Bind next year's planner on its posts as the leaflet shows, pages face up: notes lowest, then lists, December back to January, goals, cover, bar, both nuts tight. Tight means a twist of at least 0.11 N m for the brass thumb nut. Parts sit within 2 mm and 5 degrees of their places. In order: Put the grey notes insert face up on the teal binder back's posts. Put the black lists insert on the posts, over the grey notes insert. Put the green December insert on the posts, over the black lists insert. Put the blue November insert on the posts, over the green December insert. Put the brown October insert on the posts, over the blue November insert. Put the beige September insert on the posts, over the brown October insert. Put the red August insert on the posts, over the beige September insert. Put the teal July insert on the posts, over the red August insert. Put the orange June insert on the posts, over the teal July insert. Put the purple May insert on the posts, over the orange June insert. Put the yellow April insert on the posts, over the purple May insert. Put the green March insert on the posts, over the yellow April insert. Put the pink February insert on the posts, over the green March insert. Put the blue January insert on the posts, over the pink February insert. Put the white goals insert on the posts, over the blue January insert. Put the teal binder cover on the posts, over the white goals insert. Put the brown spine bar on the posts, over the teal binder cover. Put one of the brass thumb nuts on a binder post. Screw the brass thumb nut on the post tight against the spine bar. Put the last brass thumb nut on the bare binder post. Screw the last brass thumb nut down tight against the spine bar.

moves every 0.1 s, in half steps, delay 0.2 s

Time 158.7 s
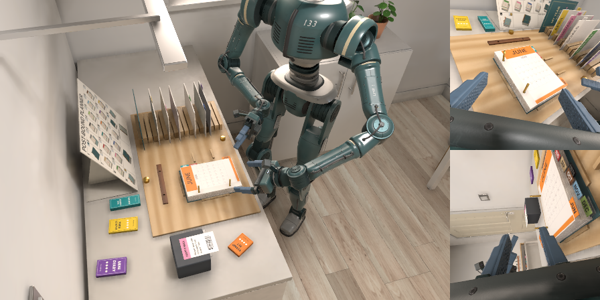C546 R522764515454509412488598516035e511750630 L525765473420546540541492591110e633715481

R489388458490466506500e423454479
R491388459488466505500e426448476
R491390461488464505500
R489398467492464507500
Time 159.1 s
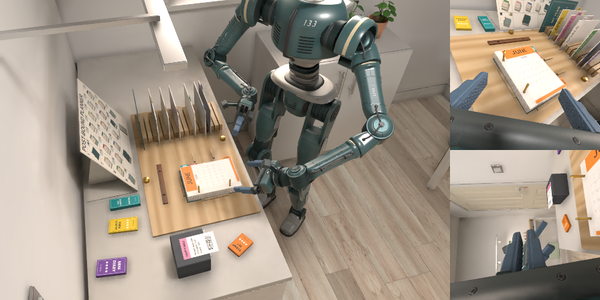C546 R520741507477501403481598505009e495741626 L525765473420546540541492591110e633715481

R489404474493466508500
R488416484494468511500
R488428496496470512500
R485442508497472514500
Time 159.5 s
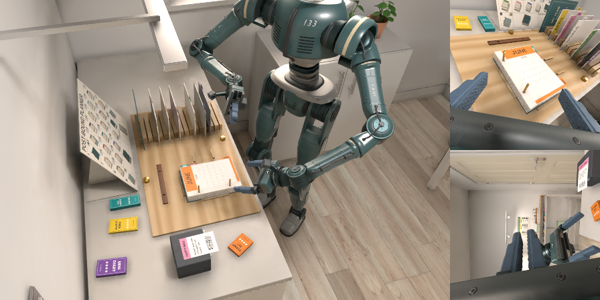C546 R518719500503494400476597493009e481726622 L525765473420546540541492591110e633715481

R482454520500474516500
R482470533503476520500
R481482544504478522500
R479498555505480525500
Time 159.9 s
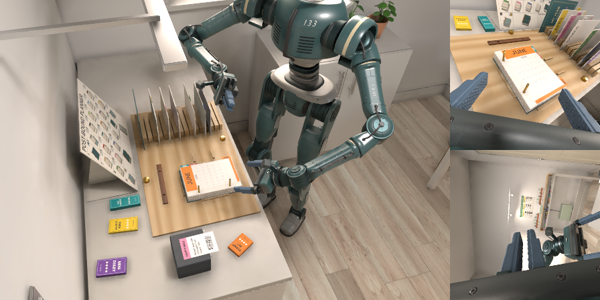C546 R514708503523495403468594487009e472711627 L525765473420546540541492591110e633715481

R478508566505482528500
R476522578506486531500
R476534587507488533500
R475546596509488534500
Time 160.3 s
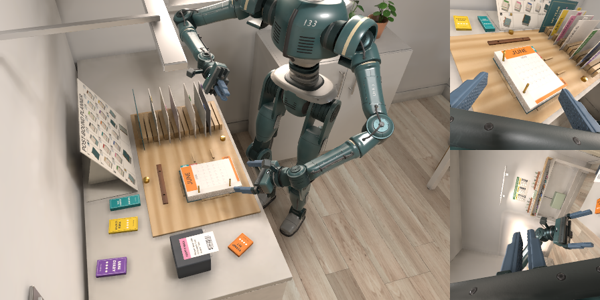C546 R510708515536504407452587485009e469701641 L525765473420546540541492591110e633715481

R473550601511488535500
R472552603510488537500
R472552603510488537500
R472552603510490537500
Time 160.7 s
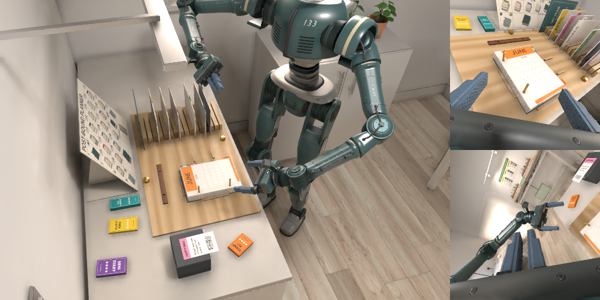C546 R504717536541519411433573485009e474693661 L525765473420546540541492591110e633715481

R469552604511490538500
R469552604511490538500
R469552604511488535500
R469552604511488535500
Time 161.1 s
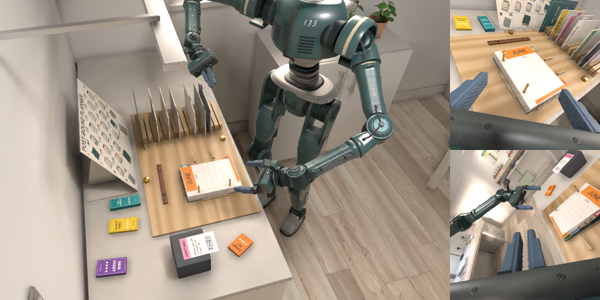C546 R498728557539537416417553484009e482681676 L525765473420546540541492591110e633715481

R466552605510490537500
R468552605510490537500
R468552605511490538500
R467552603512490536500
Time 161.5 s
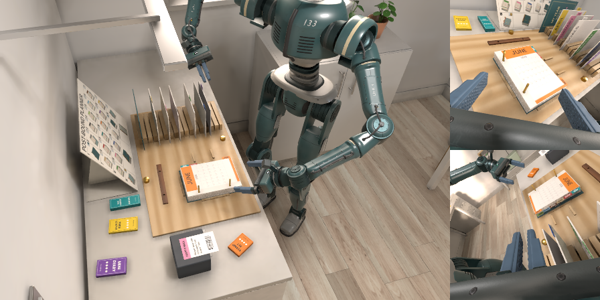C546 R491739579534552421407531481009e492668684 L525765473420546540541492591110e633715481

R468552601511490535500e540478524
R470554593504490530500
R475558580499492522500
R484558555493496510500
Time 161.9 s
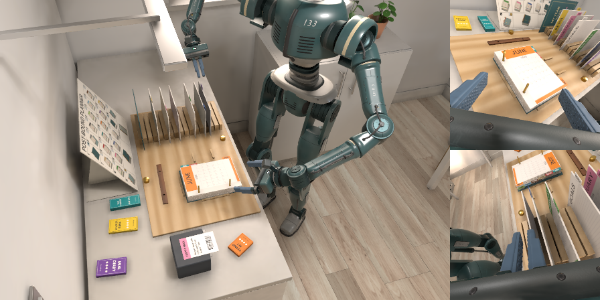C546 R485750601523565428403508476009e500663690 L525765473420546540541492591110e633715481

R490550531490498501500
R496530512494500499500
R498512504
R500502500500500500500
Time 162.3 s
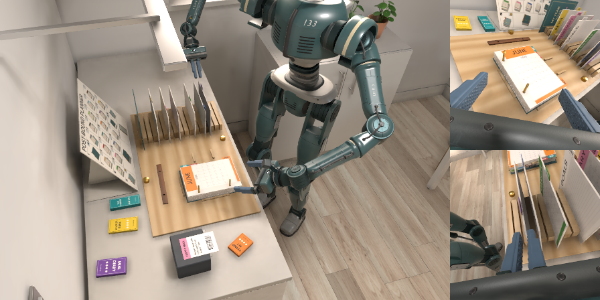C546 R481761611521562425404500473009e499669691 L525765473420546540541492591110e633715481

hold
hold
R503504495
R505510487
